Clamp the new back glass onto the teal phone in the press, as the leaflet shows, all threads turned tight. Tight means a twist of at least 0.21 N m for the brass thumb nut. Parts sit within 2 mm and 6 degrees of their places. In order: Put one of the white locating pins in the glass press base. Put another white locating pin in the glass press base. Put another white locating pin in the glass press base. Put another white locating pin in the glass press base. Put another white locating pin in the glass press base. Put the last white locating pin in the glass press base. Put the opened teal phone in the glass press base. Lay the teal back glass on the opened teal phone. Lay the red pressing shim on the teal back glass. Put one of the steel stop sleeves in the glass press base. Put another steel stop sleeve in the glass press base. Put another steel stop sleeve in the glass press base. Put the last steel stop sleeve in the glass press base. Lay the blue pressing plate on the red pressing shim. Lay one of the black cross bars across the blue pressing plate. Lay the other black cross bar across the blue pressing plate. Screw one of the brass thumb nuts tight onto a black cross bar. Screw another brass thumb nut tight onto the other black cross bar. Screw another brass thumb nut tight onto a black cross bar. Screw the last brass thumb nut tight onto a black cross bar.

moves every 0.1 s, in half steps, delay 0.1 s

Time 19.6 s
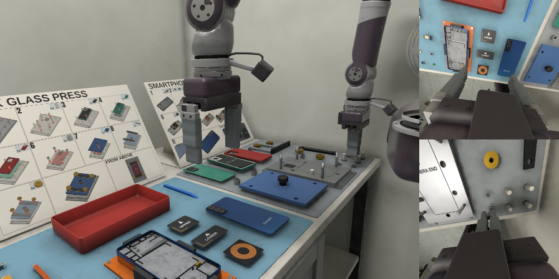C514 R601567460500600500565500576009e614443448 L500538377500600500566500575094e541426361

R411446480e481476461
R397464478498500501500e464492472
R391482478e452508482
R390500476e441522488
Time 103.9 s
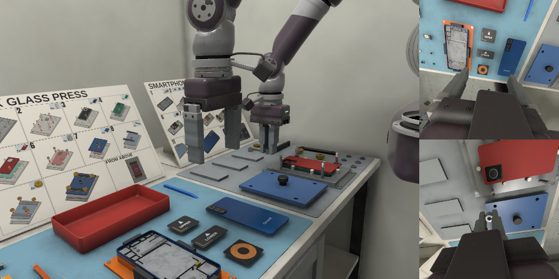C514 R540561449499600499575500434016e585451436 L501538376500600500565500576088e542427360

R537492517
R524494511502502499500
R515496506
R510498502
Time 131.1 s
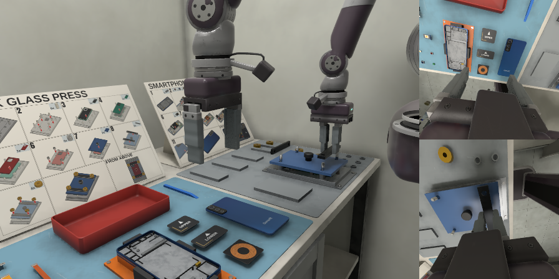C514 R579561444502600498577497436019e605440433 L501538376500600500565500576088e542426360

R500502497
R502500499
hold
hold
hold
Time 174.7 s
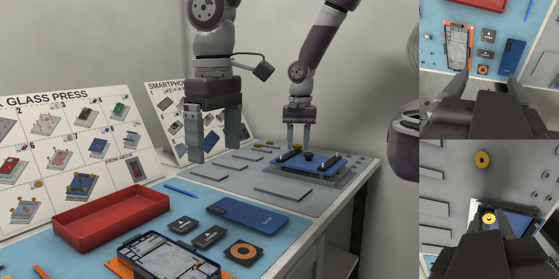C514 R565567473500600500598500480036e597451450 L501538376500600500565500576088e541426360

R502498499500396500500
R502498499500394500500
R503498500502394499500
R503498500502396499500
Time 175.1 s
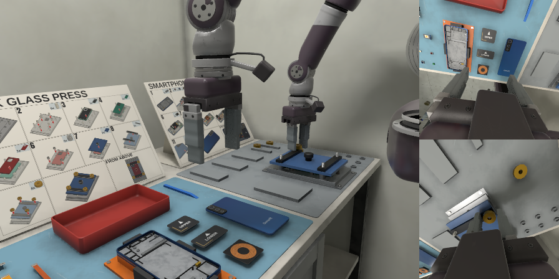C514 R565567473500600500583500555036e597451450 L501538376500600500565500576088e541426360

R502498499500396500500
R502498499500396500500
R503498500503394500500
R503500500503394500500
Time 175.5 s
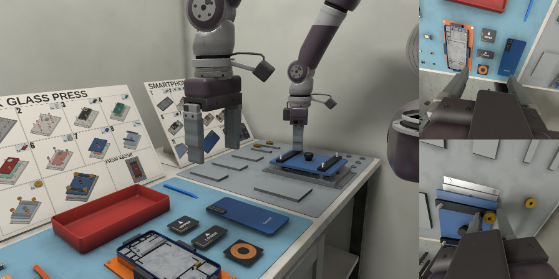C514 R565567473500600500520500598036e597451450 L501538376500600500565500576088e541426360

R502500499502396499500
R502498499502396499500
R502498499500394500500
R502498499500394500500
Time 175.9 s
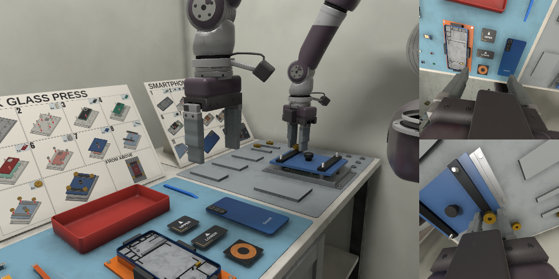C514 R565567473500600500445500583036e597451450 L501538376500600500565500576088e541426360

R503498500503396500500
R503498500503396500500
R502498499502396499500
R502498499500396500500
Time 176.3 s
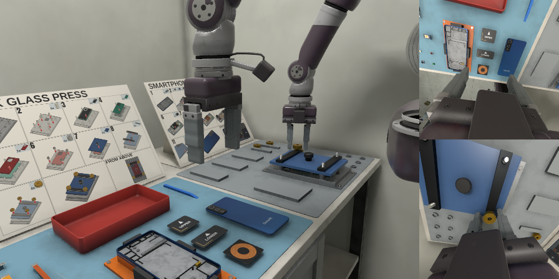C514 R565567474500600500402500520036e597451450 L501538376500600500565500576088e541426360

R502500499500418500500
R503500500500460500500
hold
hold
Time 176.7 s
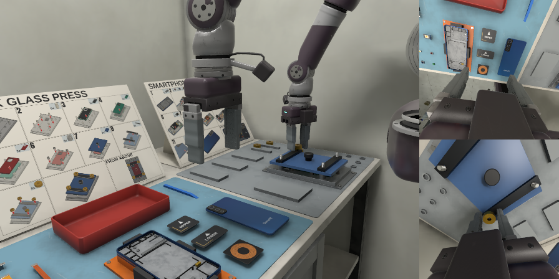C514 R565567473500600500407500464036e597451450 L501538376500600500565500576088e541426360

hold
R502498499500500500480
hold
hold
hold
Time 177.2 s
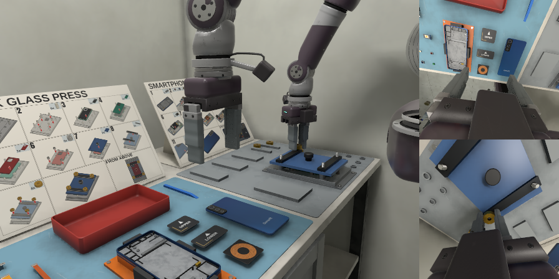C514 R565567473500600500407500464025e597451450 L501538376500600500565500576088e541426360

R502498499501524502500
R502498499500566500500
R502498499498594501500
R502498499498604501500
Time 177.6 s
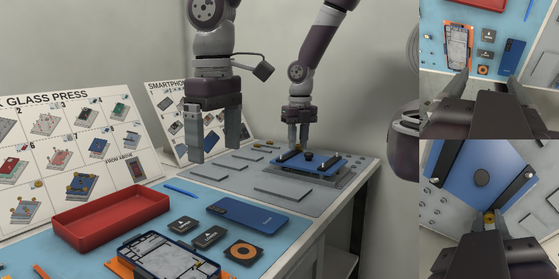C514 R565567473500600500400500495025e597451450 L501538376500600500565500576088e541426360

R502498499498606501500
R503498497498604501500
R503498497498606501500
R503498497498606501500
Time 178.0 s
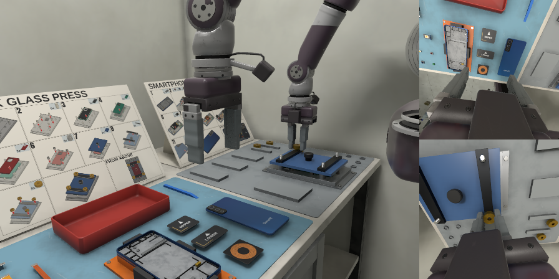C514 R565567474500600500425500566025e596451450 L500538376500600500565500576088e541426360

R503498497498604501500e506506498 Le500500503
R503498497498604501500
R503498497500606503500
R503498497500606503500
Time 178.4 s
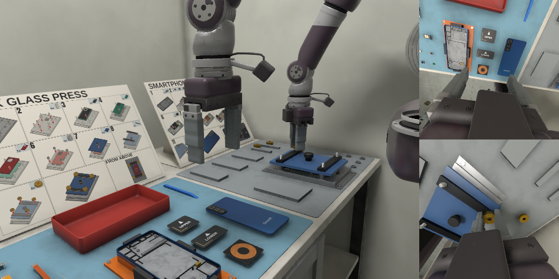C514 R565567474501600500494500600025e597452450 L501538376500600500565500576088e541426360

R503498497498606501500
R503498497498604501500
R503498497497604503500
R503498497497606503500
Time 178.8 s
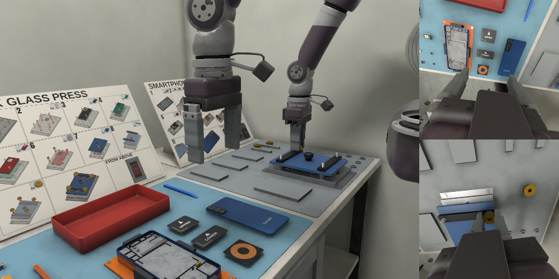C514 R565567474501600501567499575025e597452450 L501538376500600500565500576088e541426360

R503498497498606501500
R503498497498604501500
R503498497497604503500
R503498497498606504500
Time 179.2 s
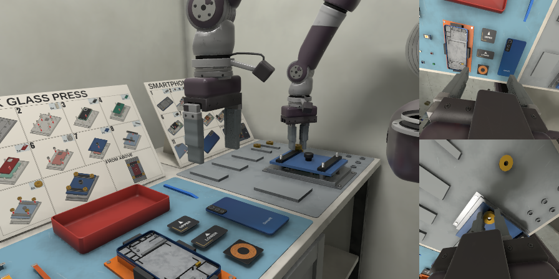C514 R565567474501600501600499506025e597452450 L501538376500600500565500576088e541426360

R503498497500606503500
R503498497498604501500
R503498497498604501500
R503498497500606503500
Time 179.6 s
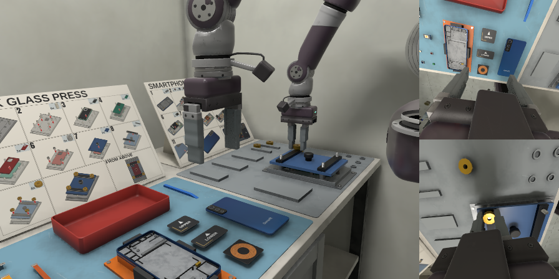C514 R565567474500600500575500434025e597451450 L501538376500600500565500576088e541426360

R503498497500606503500
R503498497498606501500
R502498499498606501500
R502498499498604501500
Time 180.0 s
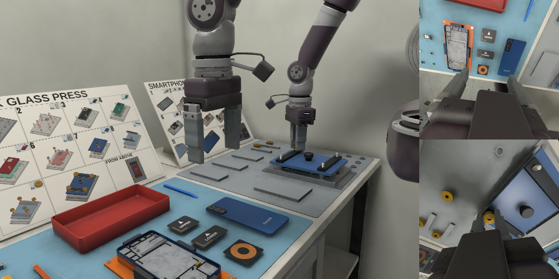C514 R565567474500600500505500400025e597451450 L501538376500600500565500576088e541426360

R502498499498582501500
R502498499498540501500
hold
hold
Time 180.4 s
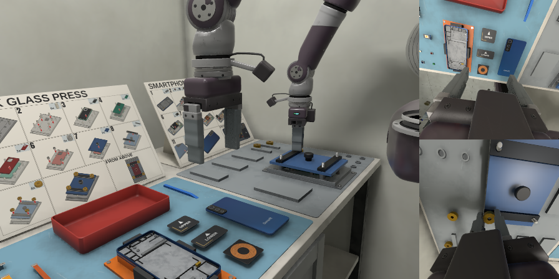C514 R565567474500600500460500409025e597451450 L501538376500600500565500576088e541426360

R502498499498500501511
hold
hold
hold
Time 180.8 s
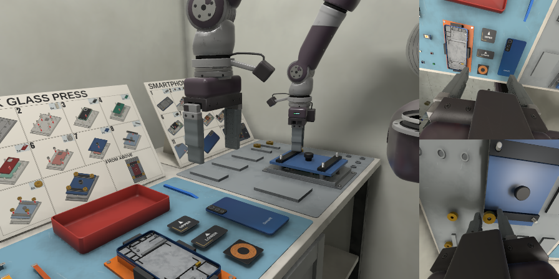C514 R565567473500600500460500409036e597451450 L501538376500600500565500576088e541426360

R502498499501492502500
R502498499501456502500
R503498497500418500500
R503500500502400499500
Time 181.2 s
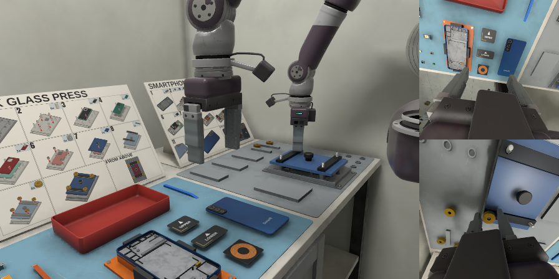C514 R565567473499600500481500402036e597451450 L501538376500600500565500576088e541426360

R503500500502396499500
R502498499500394500500
R502498499500394500500
R503498500502394499500
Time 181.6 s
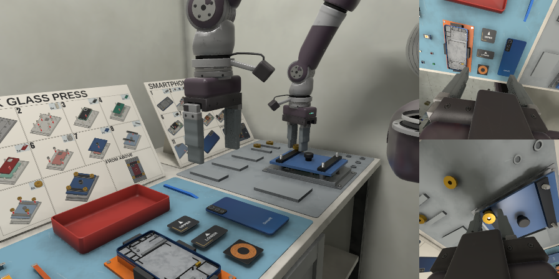C514 R565567473500600500555500417036e597451450 L501538376500600500565500576088e541426360

R503498500502396499500
R502498499500396500500
R502500499500396500500
R502500499500394500500
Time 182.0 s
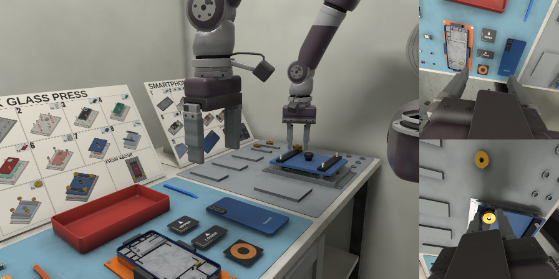C514 R565567473500600500598500480036e597451450 L501538376500600500565500576088e541426360

R502498499500394500500
R503498500503396500500
R503498500503396500500
R502498499502394499500
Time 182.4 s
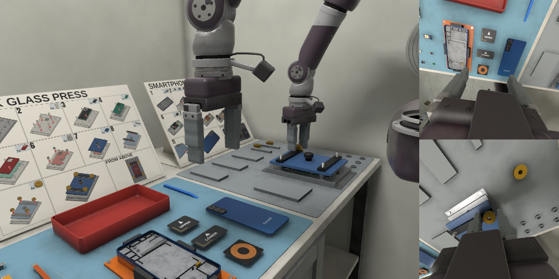C514 R565567473500600500584500555036e597451450 L501538376500600500565500576088e541426360

R502498499502394499500
R502498499500396500500
R502498499500396500500
R503498500502394499500
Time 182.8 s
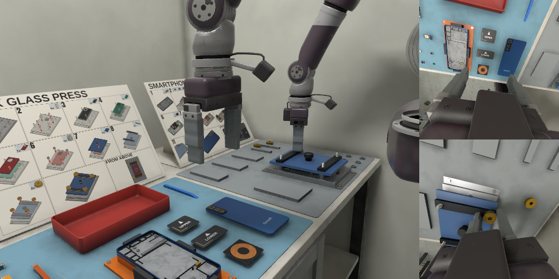C514 R565567473500600500520500598036e597451450 L501538376500600500565500576088e541426360

R503498500502394499500e505506496 Le500500503
R502500499502396499500
R502500499501396502500
R502498499501394502500
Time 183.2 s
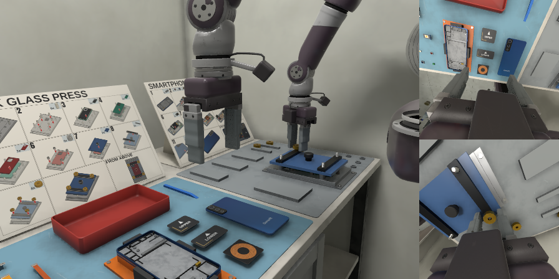C514 R565567473500600500445500583036e597452450 L501538376500600500565500576088e541426360

R503498500502402499500
R503498500502438499500
hold
hold
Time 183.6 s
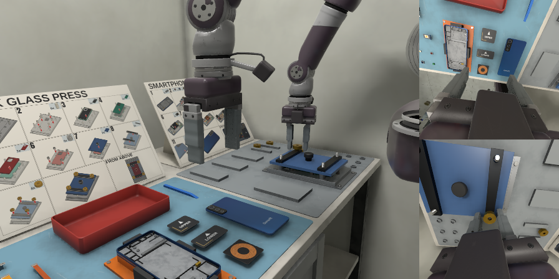C514 R565567473500600500408500540036e597452450 L501538376500600500565500576088e541426360

hold
R502498499500500500480
hold
hold
hold
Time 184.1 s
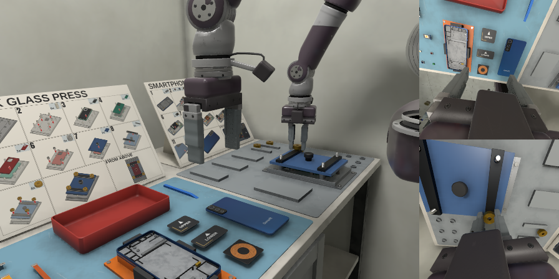C514 R565567473500600500408500540025e597452450 L501538376500600500565500576088e541426360

R504500499500526500500
R504500499498570501500
R504500499498600501500
R504500499498610501500
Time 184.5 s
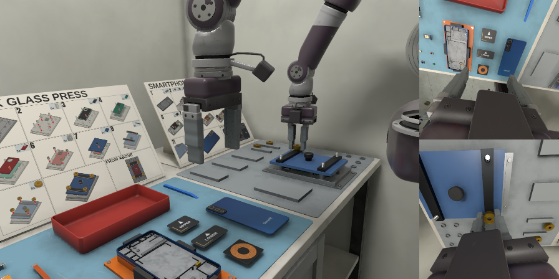C514 R565567473500600500420500561025e597452450 L500538376500600500565500576088e541426360

R504500499498612501500
R503500497498612501500
R503500497498610501500
R503500497498610501500
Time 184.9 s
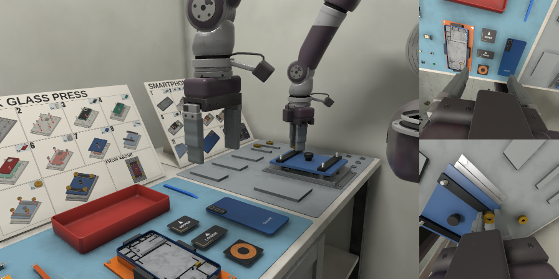C514 R565567474500600501490499600025e597452450 L500538376500600500565500576088e541426360

R503500497498612501500
R503500497497612503500
R503500497497612503500
R503500497497612503500
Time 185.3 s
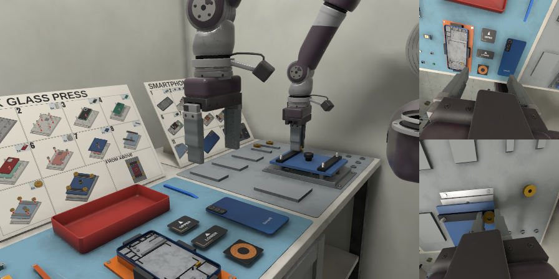C514 R565567474500600501566499575025e597451450 L501538376500600500565500576088e541426360

R503500497498612501500
R503500497498612501500
R503500497497610503500
R503500497497610503500
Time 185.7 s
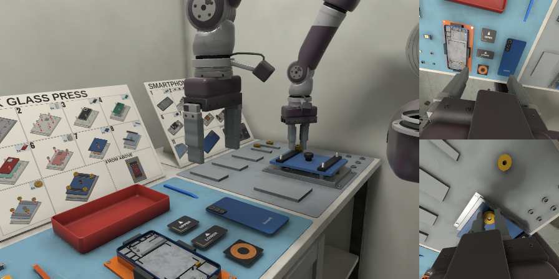C514 R565567474501600501600499502025e597451450 L501538376500600500565500576088e541426360

R503500497500604503500
R503500497500590503500
R503500497498572501500
R503500497498558501500
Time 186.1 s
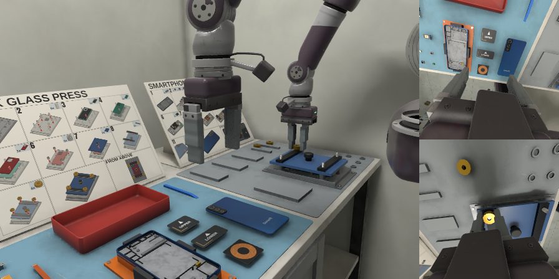C514 R565567474500600500574500433025e597451450 L501538376500600500565500576088e541426360

R503500497500542500500
hold
hold
hold
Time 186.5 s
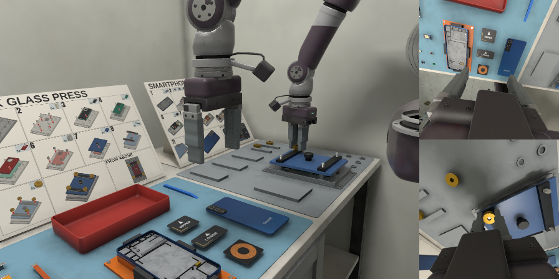C514 R565567474500600500552500415025e597451450 L501538376500600500565500576088e541426360

R503498497498504501515
hold
R502498499
hold
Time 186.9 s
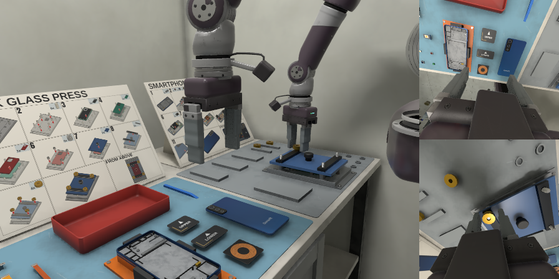C514 R565567473500600500551500414040e597451450 L501538376500600500565500576088e541426360

R501490502500498500500
R503472500500494500500
R505466506501476502500
R508476519503446500500
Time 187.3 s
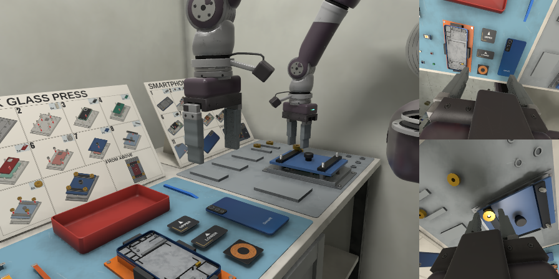C514 R565564474500600500554500416040e598450450 L500538376500600500565500576088e541426360

R512488527502424499500
R513494528502416499500
R511496530500414500500
R511498530500412500500
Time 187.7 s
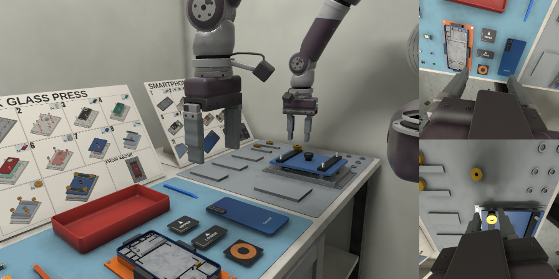C514 R567561479499600500591501457040e600448451 L501538376500600500565500576088e541426360

R514500530502412499500
R513502528502412499500
R513502528502412499500
R513504528502412499500
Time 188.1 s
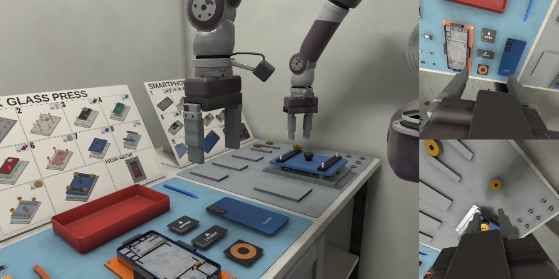C514 R569562486500600500598500522040e601449455 L501538376500600500565500576088e541426360

R514506530503412500500
R511506530503412500500
R513510528502414499500
R513512528502414499500
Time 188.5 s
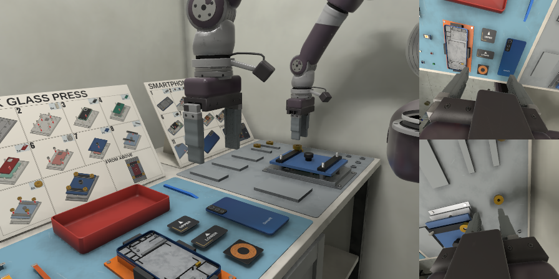C514 R572563492500600500564500577040e602451459 L501538376500600500565500576088e541426360

R512516527502422499500
R509518521501436502500
R508518516501450502500
R507518512502462499500
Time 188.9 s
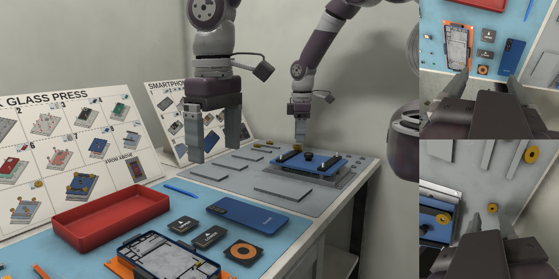C514 R574567498499600499516501599040e602455463 L501538376500600500565500576088e541426360

R505518506502476499500
R503514503500488500500
R502508499501494502500
R502504499
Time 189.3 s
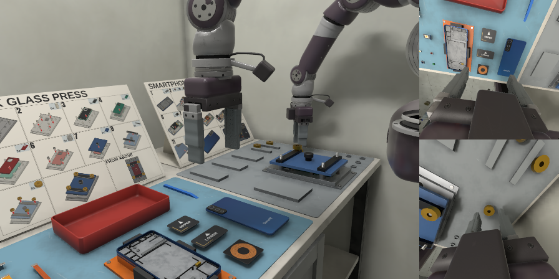C514 R574571499500600499499501600040e602458466 L501538376500600500565500576088e541426360

hold
hold
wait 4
R500506500
R500516500
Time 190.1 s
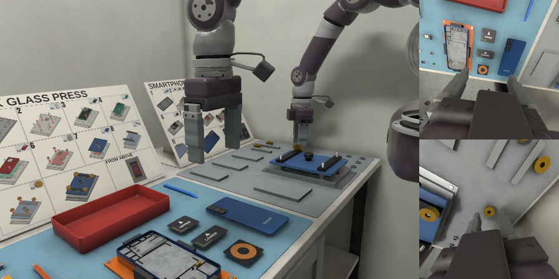C514 R574572499499600500499500600040e602459466 L501538376500600500565500576088e541426360

R500524500
R502526499
R502520499
R502512499500500500500
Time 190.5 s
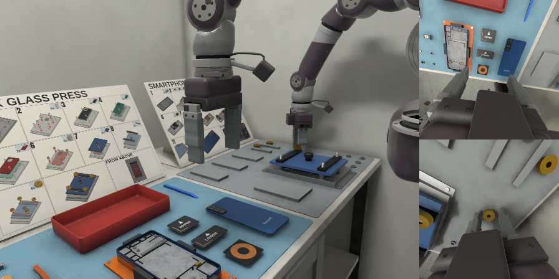C514 R574576499500600500499500600040e601462467 L501538376500600500565500576088e541426360

hold
R502500499
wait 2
R502498499500500500476
hold
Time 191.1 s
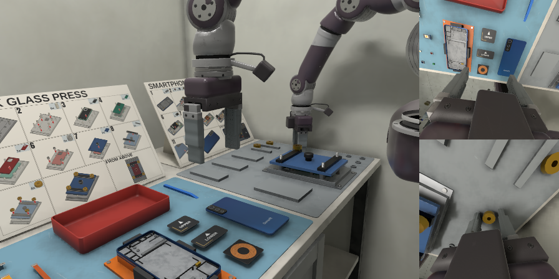C514 R574578499500600500499500600040e600464468 L501538376500600500565500576088e541426360

hold
hold
R502496499
R500484497
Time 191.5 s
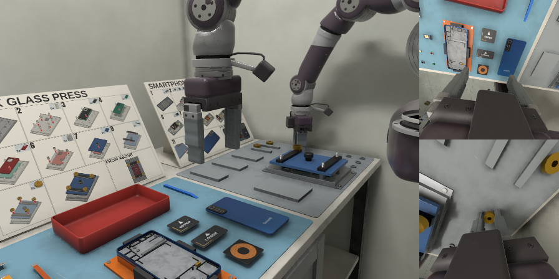C514 R574578499500600500499500600025e600464468 L501538376500600500565500576088e541426360

R501466494500496500500
R501448479500476500500
R500438459500454500500
R496440439502432499500
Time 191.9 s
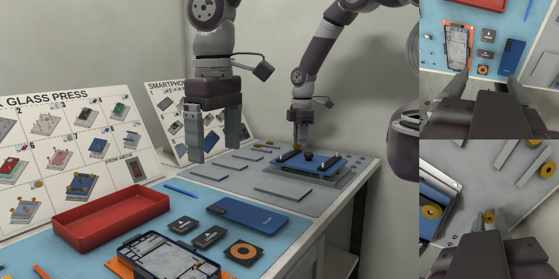C514 R574570496499600500487500599025e601458465 L501538377500600500565500576088e541426360

R496452426500416497500e510456446 Le500500503
R497464420499410498500
R497472420499408498500
R497480420499408498500
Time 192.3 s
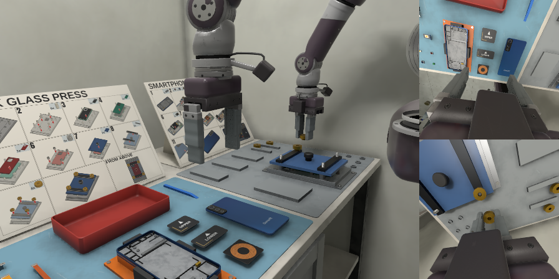C514 R573561481500600501432499574025e603448453 L501538376500600500565500576088e541426360

R497484420499408498500
R495486419497408500500
R495488419498408501500
R497490420500406500500
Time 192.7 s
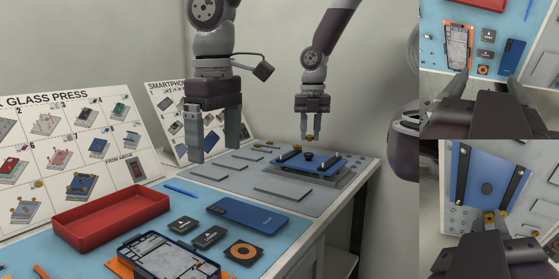C514 R572557464500600501401500515025e604442443 L501538376500600500565500576088e541426361

R498492419499406498500
R498496419499408498500
R496498423497412500500
R496498431498422501500
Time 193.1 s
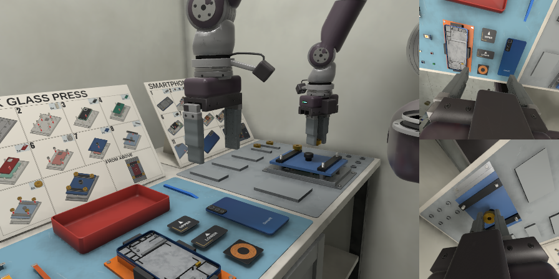C514 R571556448500600501414501449025e604439434 L501538376500600500565500576088e541426361

R497500443498434501500
R500502456497448500500
R501502466497462500500
R502502477500476500500
